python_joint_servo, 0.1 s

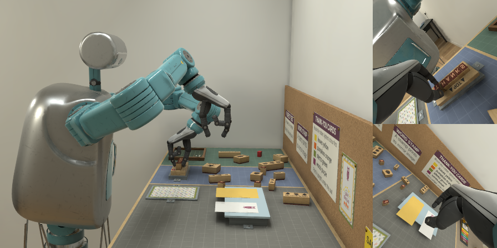R joints 138 65 -91 128 84 -97 75, 463 -283 1065, 0 0 -100, 96 -27 0, 17, tips 15 24 124, 16 69 126, 6 44 74. L joints 110 6 -96 83 130 -102 -117, 402 20 902, 0 -1 -100, 97 -26 0, 7, tips 15 -31 125, 15 -62 126, 6 -45 63. Torso joints 193. Base. Camera 183 -1416 1276, 17 97 -16, 99 -17 0
right.servo_j([2.414, 1.135, -1.592, 2.226, 1.466, -1.696, 1.309])
right.gripper.move(0.017)
right.move_thumb(0.015, 0.024, 0.124)
right.move_index(0.016, 0.069, 0.126)
right.move_middle(0.006, 0.044, 0.074)
left.servo_j([1.914, 0.106, -1.684, 1.449, 2.263, -1.781, -2.041])
left.gripper.move(0.007)
left.move_thumb(0.015, -0.031, 0.125)
left.move_index(0.015, -0.062, 0.126)
left.move_middle(0.006, -0.045, 0.063)
torso.move(0.193)
base.move(0.000, 0.000, 0.000)

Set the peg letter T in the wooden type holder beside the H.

right.gripper.move(0.018)
right.move_index(0.015, 0.070, 0.126)
left.servo_j([1.906, 0.109, -1.687, 1.452, 2.255, -1.776, -2.044])
left.gripper.move(0.000)
left.move_thumb(0.016, -0.040, 0.122)
left.move_index(0.017, -0.054, 0.123)
